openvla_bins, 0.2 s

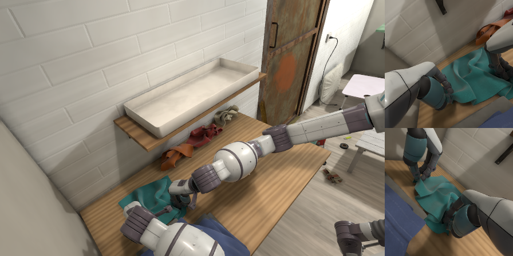R -46 331 931, 7 78 63, -85 -28 44, 0, tips 23 56 149, 33 66 154, 6 66 152. L -198 382 840, 6 76 65, 65 47 -60, 0, tips 23 -53 151, 30 -72 155, 6 -65 152. Base. Camera 844, -11 -78 -61

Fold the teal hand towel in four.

128 128 128 128 128 128 0 128 128 128 128 128 128 128 126 128 128 128 128 128 128 128 0 128 128 128 128 128 128 128 128 128 128 128 128
